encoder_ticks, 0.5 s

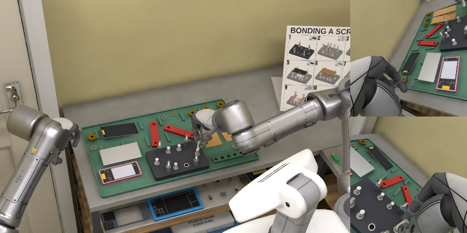R joints 84 53 -78 134 50 -82 93, 571 -49 965, 5 1 -100, 98 19 5, 0, tips 17 39 134, 18 59 136, 7 47 70, -11 45 61. L joints 40 67 -13 115 86 -83 1, 606 337 999, 0 0 -100, -71 71 0, 35, tips 14 -15 126, 16 -86 127, 7 -47 80, -11 -44 71. Torso joints 628. Base. Camera -352 407 2049, 67 -27 -69, -33 -94 5
3005,2648,1161,3573,2614,1112,3102,0,17,39,134,18,59,136,7,47,70,-11,45,61,2503,2813,1904,3362,3032,1106,2065,35,14,-15,126,16,-86,127,7,-47,80,-11,-44,71,628,0,0,2048

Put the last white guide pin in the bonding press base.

2976,2519,1105,3521,2543,1001,3259,0,18,54,130,20,43,130,7,48,68,-11,46,60,2502,2814,1906,3363,3033,1106,2065,35,13,-15,126,16,-86,127,7,-47,80,-11,-43,72,628,0,0,2048
